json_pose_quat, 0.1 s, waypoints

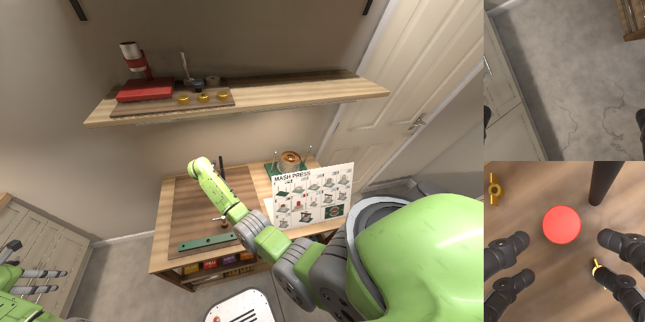R 646 -61 968, 35 -15 -93, -63 -77 -11, 54, tips 18 -35 146, 18 35 147, -18 34 147, -18 -35 146. L 421 540 1076, 27 6 -96, -49 -85 -19, 126, tips 18 74 147, 18 -74 147, -18 -74 147, -18 74 147. Base. Head -21 46. Camera 108 -26 1679, 65 -25 -72, -36 -93 0
{"right": {"position": [0.646, -0.061, 0.968], "rotation": [0.009, 0.920, -0.340, 0.192], "gripper": 0.054, "thumb": [0.018, -0.035, 0.146], "index": [0.018, 0.035, 0.147], "middle": [-0.018, 0.034, 0.147], "ring": [-0.018, -0.035, 0.146]}, "left": {"position": [0.421, 0.540, 1.076], "rotation": [0.067, -0.955, 0.263, -0.122], "gripper": 0.126, "thumb": [0.018, 0.074, 0.147], "index": [0.018, -0.074, 0.147], "middle": [-0.018, -0.074, 0.147], "ring": [-0.018, 0.074, 0.147]}, "base": [0.000, 0.000, 0.000], "head": [-0.366, 0.802]}

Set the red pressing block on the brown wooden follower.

{"right": {"position": [0.666, -0.060, 0.962], "rotation": [0.027, 0.925, -0.336, 0.174], "gripper": 0.053, "thumb": [0.018, -0.034, 0.147], "middle": [-0.018, 0.035, 0.147], "ring": [-0.018, -0.035, 0.147]}, "left": {"rotation": [0.067, -0.954, 0.264, -0.122]}}
